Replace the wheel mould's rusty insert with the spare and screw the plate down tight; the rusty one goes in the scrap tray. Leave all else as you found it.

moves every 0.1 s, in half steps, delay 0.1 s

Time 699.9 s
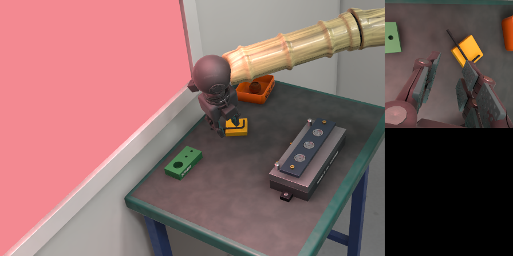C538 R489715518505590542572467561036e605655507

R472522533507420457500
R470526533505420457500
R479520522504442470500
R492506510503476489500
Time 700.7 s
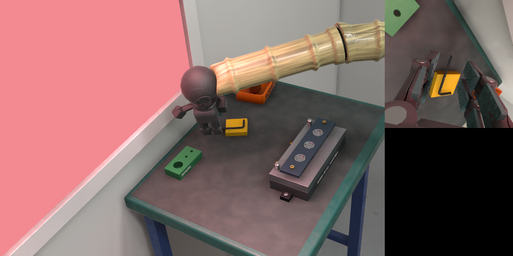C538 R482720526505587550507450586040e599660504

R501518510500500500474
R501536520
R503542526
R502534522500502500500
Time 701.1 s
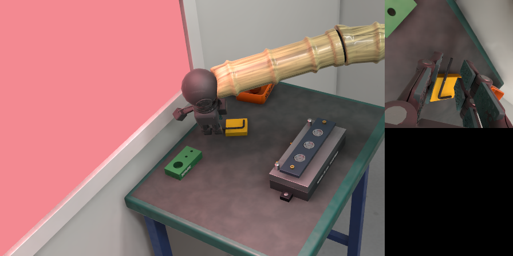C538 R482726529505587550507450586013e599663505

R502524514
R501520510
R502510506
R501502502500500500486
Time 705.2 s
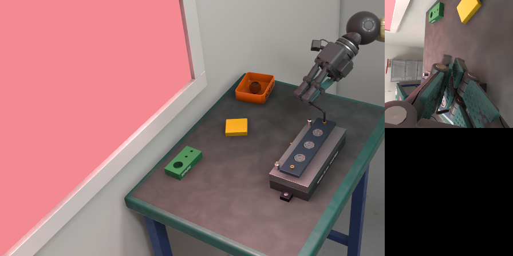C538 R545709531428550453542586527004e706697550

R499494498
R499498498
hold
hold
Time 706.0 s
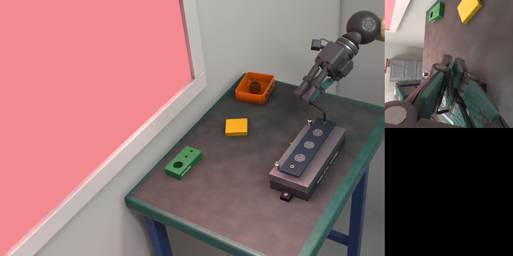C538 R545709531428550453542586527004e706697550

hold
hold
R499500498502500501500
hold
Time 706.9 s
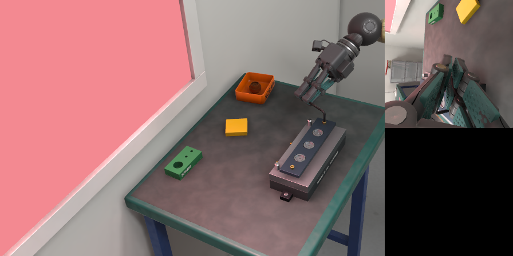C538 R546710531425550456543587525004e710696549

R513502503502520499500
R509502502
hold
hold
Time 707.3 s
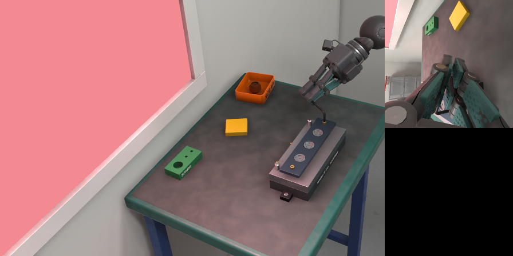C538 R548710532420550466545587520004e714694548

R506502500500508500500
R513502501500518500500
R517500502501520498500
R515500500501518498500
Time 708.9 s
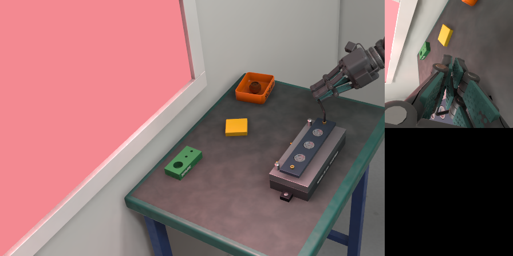C538 R554710533413550495550587504004e725684545

hold
R513502496499514498500e510500497
R526502495499530498500e517500495
R529502492499534498500
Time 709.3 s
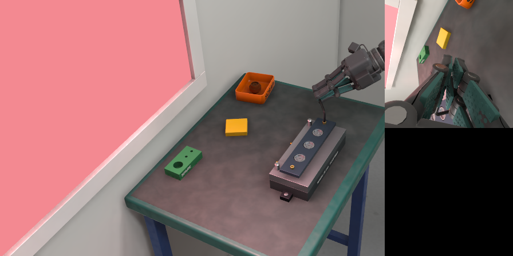C538 R557710533413549507549587498004e726685545

R526502491498534499500
R528502488498534499500
R527502486497534497500
R525502485497534497500
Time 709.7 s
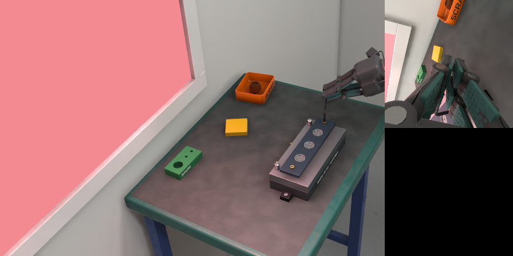C538 R562710531418549530547587484004e726685545

R524500483498534499500
R524500481498534499500e467496507
R523500479498536499500
R521500478498536501500
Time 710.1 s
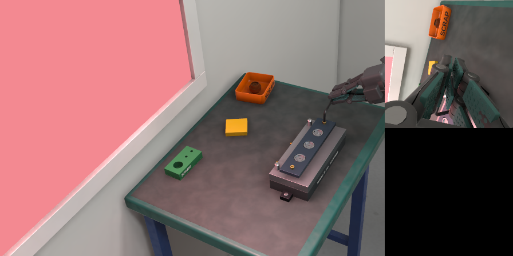C538 R567710528430549552540587472004e718683547

R519500478498532501500
R512500484498520499500
hold
hold
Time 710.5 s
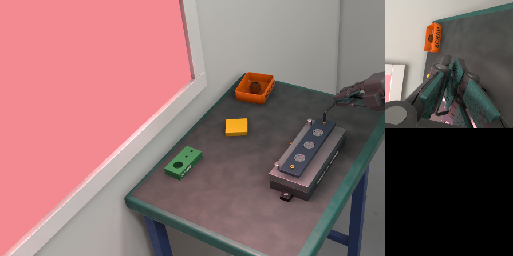C538 R569710526439549562535587466004e710680547

R509500487498514501500
R513500480498526501500
R512500476498530501500
R511500474498530501500e430488503
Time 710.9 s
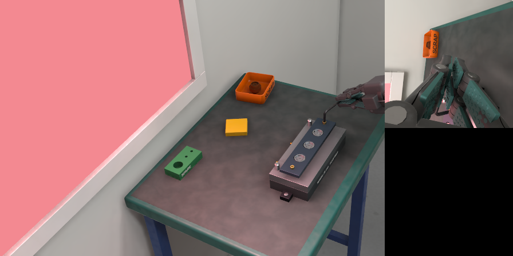C538 R571710523449549571529587461004e701678548

R511500474498532501500e426490502
R509500473498532501500e423486498
R507500473498530501500e427468491
R505500474498528501500e434454487
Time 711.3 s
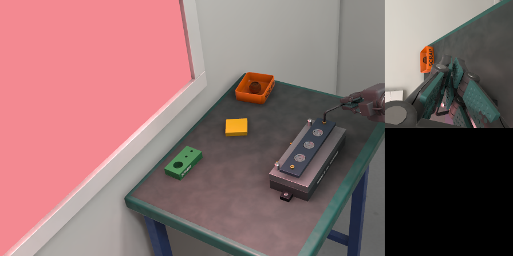C538 R573710519467549581519587455004e685673548

R505500480498518501500e458466489
hold
hold
R499500498498492501500e519494501
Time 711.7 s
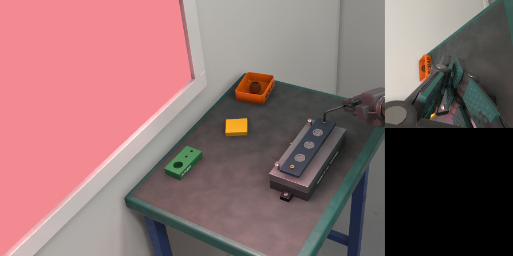C538 R573710517474549583515587454004e680669546

R499498502498486501500e535484499
R499492502e528478496
R499482498498496501500e517470493
R499468496e513452486
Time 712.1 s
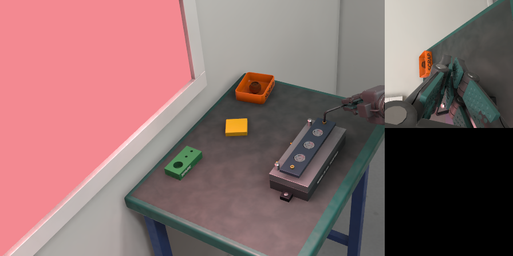C538 R573709518469550581519587454004e685664545

R501462498e514444482
R500476500e507464488
Re501488496
hold
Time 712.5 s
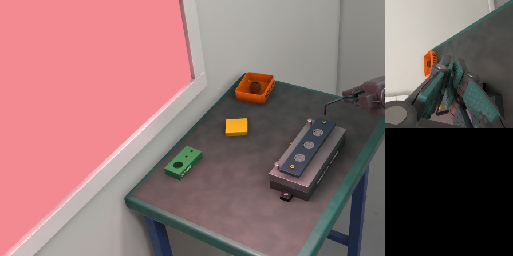C538 R573704518469550581518587454004e687657543

hold
hold
hold
R478496487489482482500
R454490477478464467500
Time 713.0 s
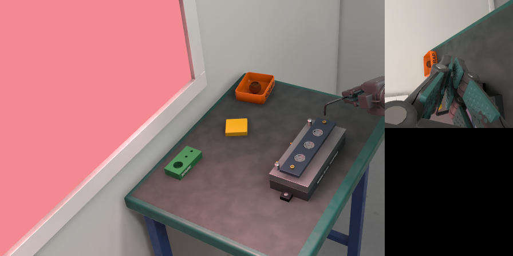C538 R571704517467554578525584452004e687656542

R446488471475456463500
R447490473476452465500e496498499
R449494475475450470500e497508503
R447496473476446473500e493512504
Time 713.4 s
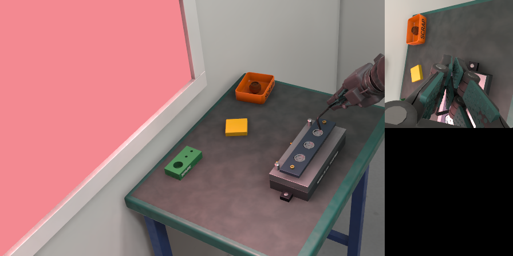C538 R560702511462576553562563454004e685654542

R446496471477444477500e489518507
R447496473476442482500e486524508
R447498475478442487500e484532511
R447498473479442493500
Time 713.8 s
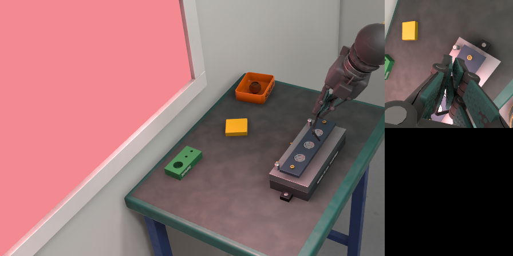C538 R548701505458588522586546478004e681659543

R447500473479440498500
R447500473480440501500
R449502473479440508500
R449502473481440514500e466570513
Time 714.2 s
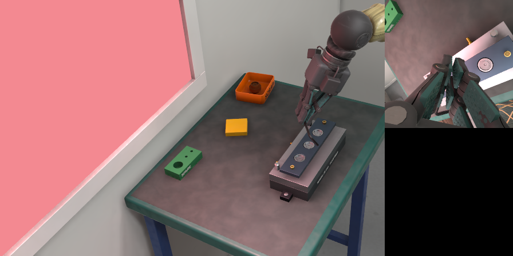C538 R537701499456589488588545511004e675668545

R447502473480442518500
R447504473479444522500
R447504473480446526500
R447506473481448530500
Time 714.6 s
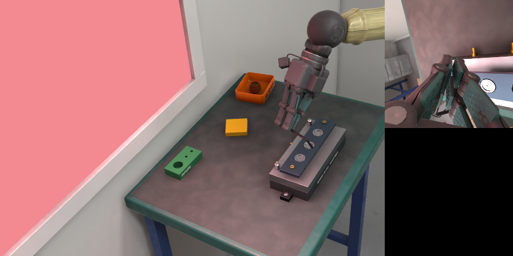C538 R525701493455578456569561538004e665684547

R447510473480450534500
R449514473482454538500
R456524477482462538500
R464530481484470531500
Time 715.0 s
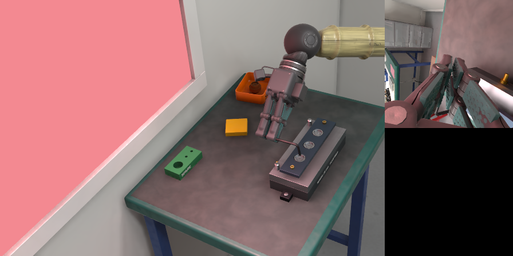C538 R514704488456558431534581547004e654705545

R478522489491484519500
R493508496
hold
hold
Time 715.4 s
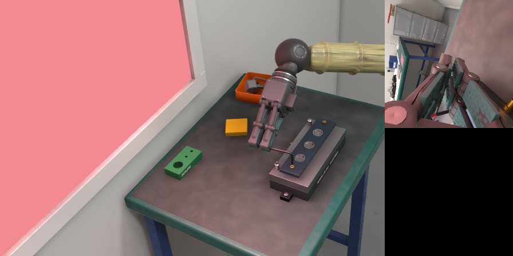C538 R512707486456551426524586545004e652712544

hold
hold
R499504498
R499510498500498500500
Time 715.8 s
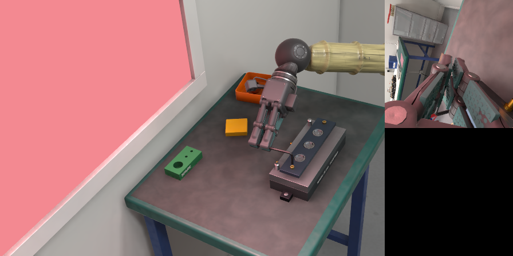C538 R512707486457551426524586545004e652712544

R499510498
R499508498
R499508498
R500508500
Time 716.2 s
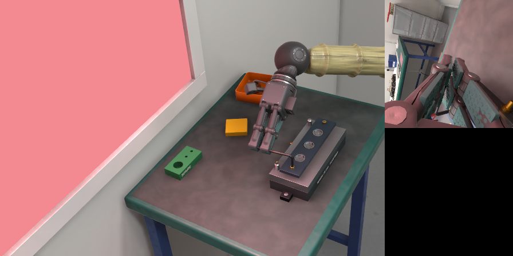C538 R512709486457551425524586545004e651713544

hold
hold
hold
R501498498
R501494498
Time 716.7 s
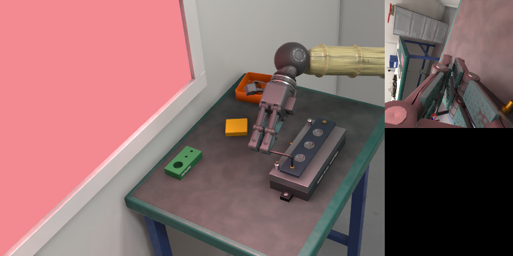C538 R512709486457551425524586545004e652713544

hold
R500496500
hold
hold
R499502498
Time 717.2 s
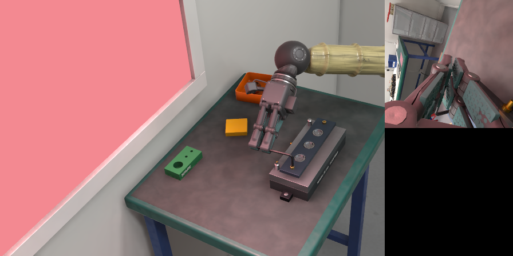C538 R512708486457551426524586546004e652712544

R500504500500502500500
R500506500
R500506500
hold
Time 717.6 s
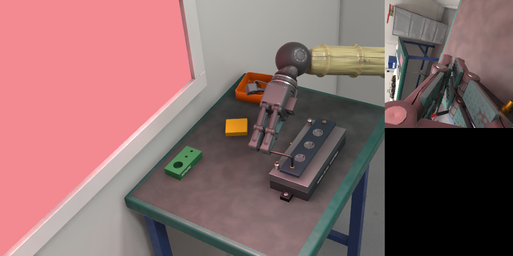C538 R512710486456551426524586545004e652713544

hold
hold
R506500507500514500500
R513502515500530500500
R517500518501536502500
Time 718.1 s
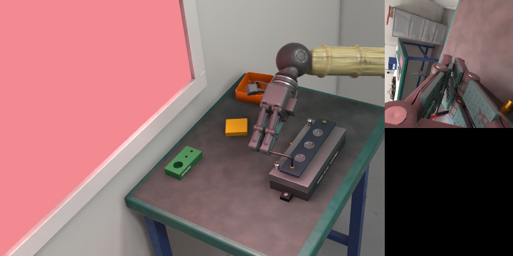C538 R512710487451551429528586543004e658712546

R517500516502532499500
R511502509501518498500
hold
R502502501499502498500
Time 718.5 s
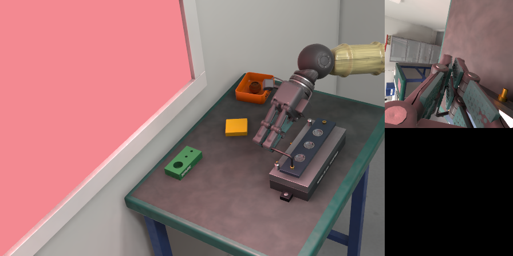C538 R515710490439551440534586538004e665709548

hold
hold
R507502504499508498500
R510502508499514498500
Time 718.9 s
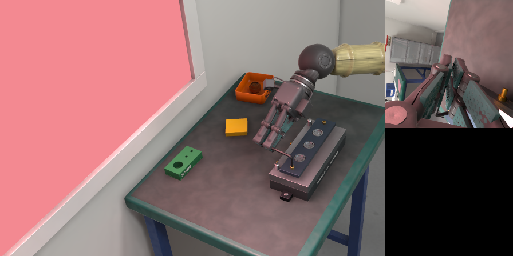C538 R515710490438551440535586537004e667709548

hold
R505502503
hold
hold
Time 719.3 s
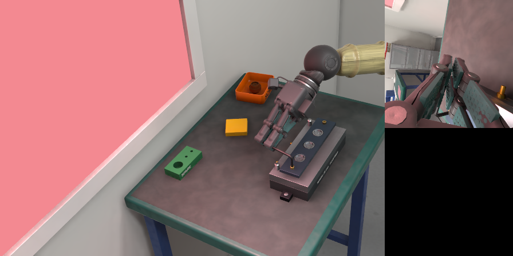C538 R516710490435551444536586535004e668708549

R507502504499508498500
R510502508499514498500
R510502506
hold
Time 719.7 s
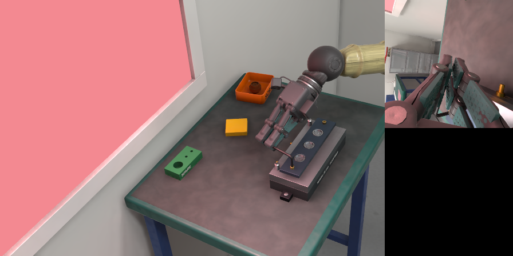C538 R517710491431550448538586533004e671706549

hold
R507502504499506496500
R512502505499512496500
R510500506499510498500
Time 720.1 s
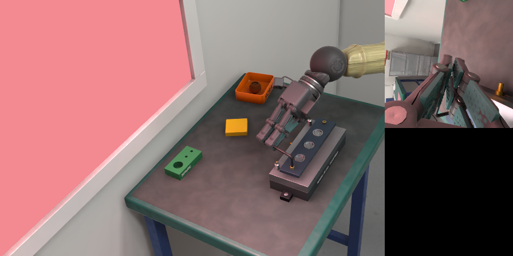C538 R517710491429550450539586531004e673704549

hold
hold
R509502504499506496500
R512502505499512496500
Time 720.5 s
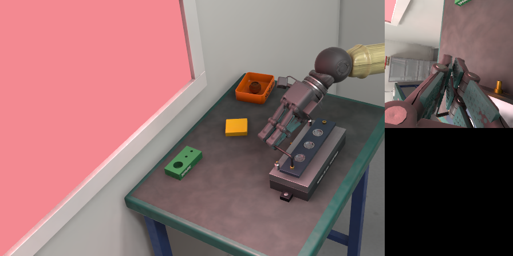C538 R518710492428550453540586530004e675703550

R510502506499510496500
R507502502
hold
hold
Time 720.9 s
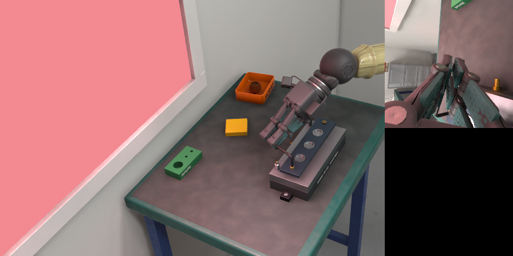C538 R519710492425551457542586528004e676701550

R509502504499506496500
R512502505499512498500
R511502503499510498500
R507502502
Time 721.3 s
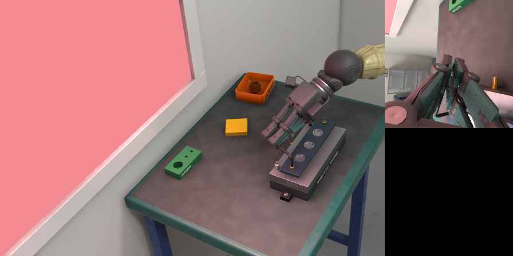C538 R520710493422550462543586526004e679699550

hold
hold
R516502504499516496500
R525502508499532496500
R531502508499536496500e534470501
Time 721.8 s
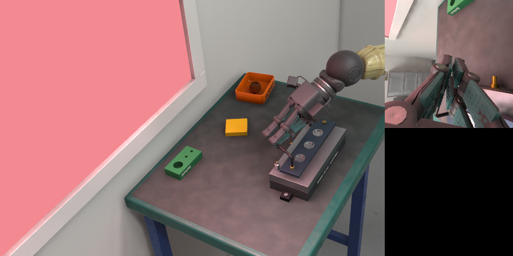C538 R521710493419550470546586522004e682694550

R531502506497534497500e523488500
R532502504497534497500e519494501
R532502502497534497500e508500500
R532502497495534497500
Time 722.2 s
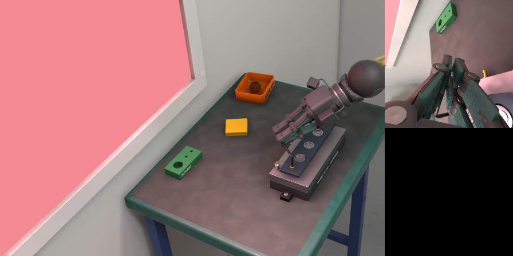C538 R527710495413550494549587508004e685693550

R530502496495532497500
R522502496495520497500
hold
hold
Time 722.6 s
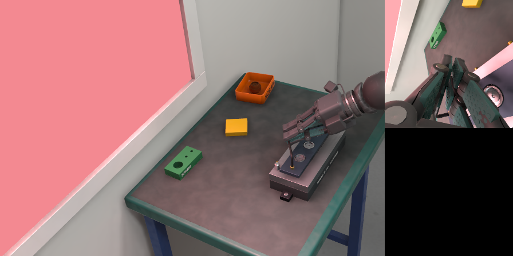C538 R531710495414549510549587498004e684693550

R513500496495508497500
R519500495495518497500
R521500494495520497500
R521500494495520497500
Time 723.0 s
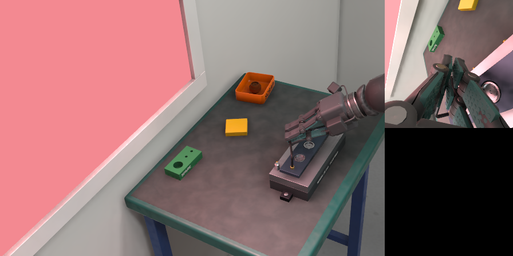C538 R532710494415550518549587494004e681693550

R521500492496520499500
R519500493496518499500e483504498
R515500494495510497500
hold
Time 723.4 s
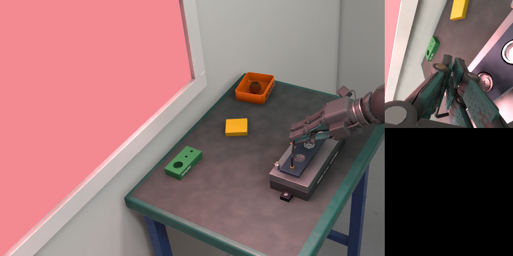C538 R535710493418550529548587487004e677692550

hold
hold
R502500499496490499500
R496498501496484499500
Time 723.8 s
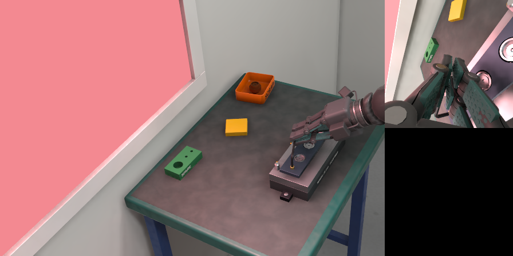C538 R535710494418550527549586487004e678692550

R498490501498488501500
R501478502499492498500
R504474513500484492500
R504480528500472485500
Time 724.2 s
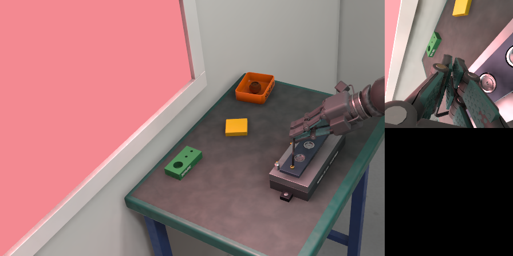C538 R535707495417553519552585492004e683689550

R505490540500462484500e549480499
R506494544500456484500e548490499
R506498544498454486500e533502499
R505498546499454490500e525512501
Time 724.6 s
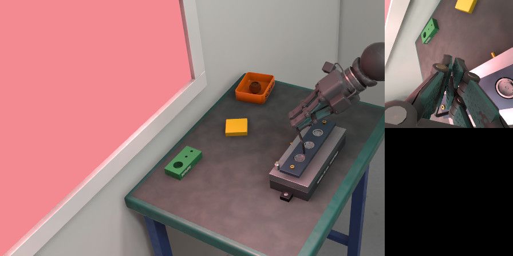C538 R536705504423563493562578510004e692687550

R504498545498454494500e513528503
R506498546495452497500
R506500546494450502500
R506498544493452506500
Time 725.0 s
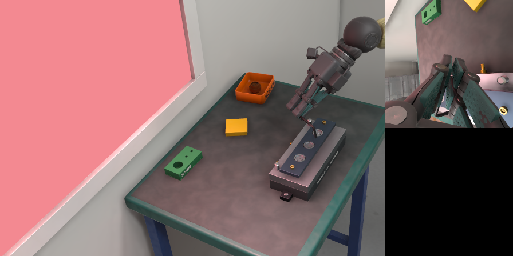C538 R537705514432564464556577530004e693695550

R506498544492452508500
R505500542491454513500
R504510538492460515500
R503518532492466515500
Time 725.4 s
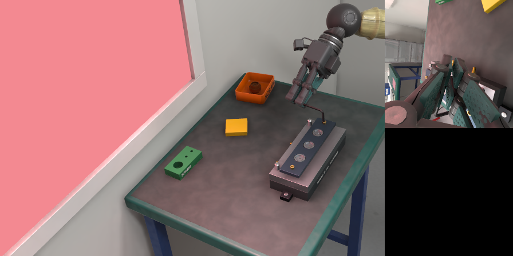C538 R539705524443555439537584541004e688706551

R501514518494480510500
hold
R501498498500498500500
hold
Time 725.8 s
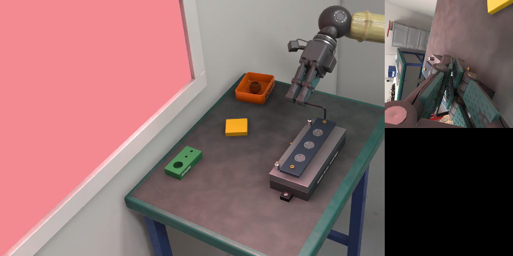C538 R539706526447551432529586542004e685710550

hold
R500506500504506499500
R499508498508510498500
R499508498
